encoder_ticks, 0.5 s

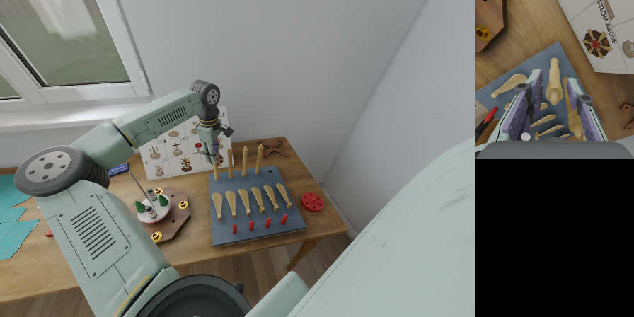R joints -23 103 82 98 75 96 67, 672 -239 171, 0 0 -100, 58 -81 0, 36. Torso joints 603. Base. Head -35 43. Camera 224 -47 598, 60 -42 -68, -57 -82 0
1790,3222,2976,3167,2906,3143,2812,36,603,0,0,2048,1654,2537

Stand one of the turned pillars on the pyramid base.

1790,3222,2976,3167,2907,3142,2811,13,603,0,0,2048,1654,2537
